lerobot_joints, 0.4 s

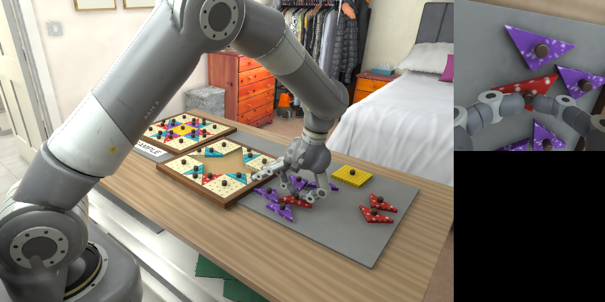R joints 27 36 16 92 -19 66 -127, 628 -122 39, -2 15 -99, -9 98 15, 8, tips 0 -18 158, 30 121 161, 0 14 160, -30 122 160. Torso joints 799. Base. Camera -46 -461 533, 67 59 -44, 66 -75 -1
{"j1.pos": 27.4, "j2.pos": 36.5, "j3.pos": 15.7, "j4.pos": 91.5, "j5.pos": -19.1, "j6.pos": 65.7, "j7.pos": -126.8, "grip.pos": 5, "thumb_x.pos": 0.0, "thumb_y.pos": -17.9, "thumb_z.pos": 157.6, "index_x.pos": 30.3, "index_y.pos": 120.8, "index_z.pos": 160.5, "middle_x.pos": 0.0, "middle_y.pos": 13.5, "middle_z.pos": 160.4, "ring_x.pos": -30.3, "ring_y.pos": 121.6, "ring_z.pos": 159.9, "t1.pos": 799.2, "forward.pos": 0.0, "left.pos": 0.0, "turn_left.pos": 0.0}

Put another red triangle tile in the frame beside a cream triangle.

{"j1.pos": 24.0, "j2.pos": 31.9, "j3.pos": 16.6, "j4.pos": 93.3, "j5.pos": -18.2, "j6.pos": 67.6, "j7.pos": -121.2, "grip.pos": 4, "thumb_x.pos": 0.0, "thumb_y.pos": -17.1, "thumb_z.pos": 157.0, "index_x.pos": 30.3, "index_y.pos": 115.3, "index_z.pos": 164.5, "middle_x.pos": 0.0, "middle_y.pos": 11.2, "middle_z.pos": 159.2, "ring_x.pos": -30.3, "ring_y.pos": 119.1, "ring_z.pos": 162.2, "t1.pos": 799.2, "forward.pos": 0.0, "left.pos": 0.0, "turn_left.pos": 0.0}
